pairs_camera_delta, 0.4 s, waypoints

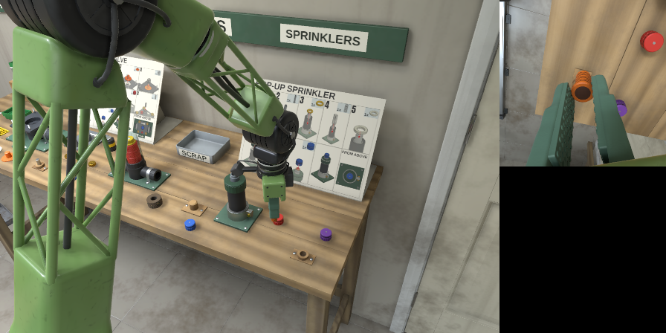R 58 114 943, 7 80 60, -4 -60 80, 19. Base. Camera 799, -6 -80 -60

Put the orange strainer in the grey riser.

position x=-81 y=-114 z=+52 rotation rx=-1.4 ry=-20.2 rz=-14.4 grip=-6 | base forward=+0 left=+0 turn_left=+0.0
